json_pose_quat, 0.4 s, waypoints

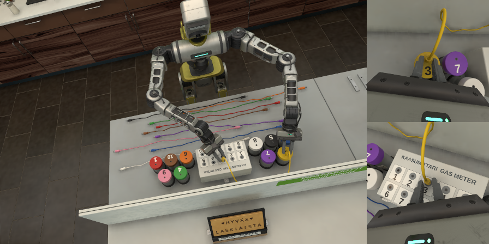R 651 -13 124, 52 34 -78, 55 -84 0, 21. L 684 312 122, 60 -16 -78, -25 -97 0, 21. Base. Camera 1112 -72 1351, -50 -7 -86, 14 98 -17
{"right": {"position": [0.651, -0.013, 0.124], "rotation": [0.094, -0.905, -0.269, -0.316], "gripper": 0.021}, "left": {"position": [0.684, 0.312, 0.122], "rotation": [0.044, 0.937, -0.121, 0.325], "gripper": 0.021}, "base": [0.000, 0.000, 0.000]}

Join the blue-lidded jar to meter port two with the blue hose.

{"right": {"position": [0.559, -0.069, 0.219], "rotation": [0.017, -0.909, -0.361, -0.208]}, "left": {"position": [0.573, 0.315, 0.217], "rotation": [-0.033, 0.945, -0.247, 0.211]}}
